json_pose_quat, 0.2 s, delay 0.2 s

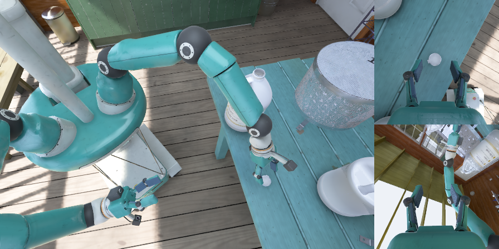R 493 51 205, 38 87 31, -64 49 -59, 64. L 682 383 69, 50 -3 -87, -6 -100 0, 64. Camera 640 82 741, -40 28 -87, 65 76 -5
{"right": {"position": [0.493, 0.051, 0.205], "rotation": [0.784, -0.465, 0.361, 0.196], "gripper": 0.064}, "left": {"position": [0.682, 0.383, 0.069], "rotation": [0.007, 0.965, -0.032, 0.260], "gripper": 0.064}}

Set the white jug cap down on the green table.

{"left": {"position": [0.667, 0.384, 0.116], "rotation": [0.008, 0.966, -0.032, 0.258]}}
